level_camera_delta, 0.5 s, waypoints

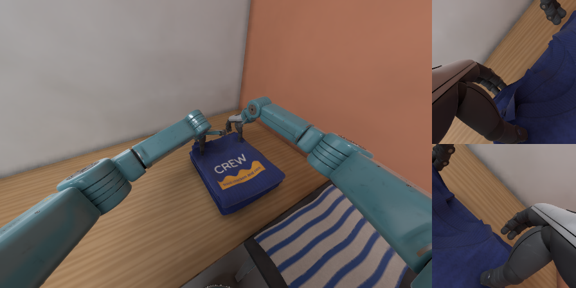R 89 446 565, -1 100 1, -52 -1 85, 70, tips 15 4 125, 21 89 125, 4 90 125. L -71 446 480, 0 100 2, 27 2 -96, 70, tips 15 -4 124, 21 -90 125, 4 -89 126. Base. Head -8 42. Camera 1335, 0 67 74, 100 0 0

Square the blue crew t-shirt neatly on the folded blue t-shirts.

R498500505500500500499t500500500i500500500m500499500 L497500506500500500501t500501500i501500500m500500500 B500500500
